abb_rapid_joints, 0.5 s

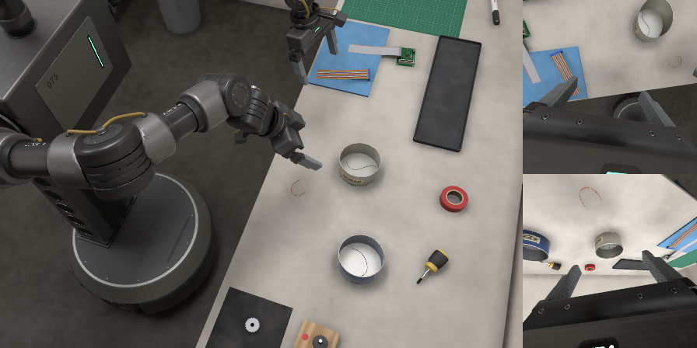R joints 112 3 -111 85 -49 -4 -38, 645 59 161, 48 33 -81, -57 82 0, 110. L joints 122 37 -119 98 -65 12 -48, 604 280 175, 28 -9 -96, -35 -94 -2, 110. Torso joints 680. Camera 818 -546 1088, -23 46 -86, 94 34 -6
T_ROB_R: MoveAbsJ [112.3,2.6,-111.0,85.3,-48.5,-4.1,-38.4], vmax, fine, tool0;
T_ROB_R: g_MoveTo 110.0;
T_ROB_L: MoveAbsJ [122.3,36.6,-118.6,98.4,-65.0,12.3,-48.4], vmax, fine, tool0;
T_ROB_L: g_MoveTo 110.0;
Set_torso [679.8];

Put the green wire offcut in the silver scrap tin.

Stop;
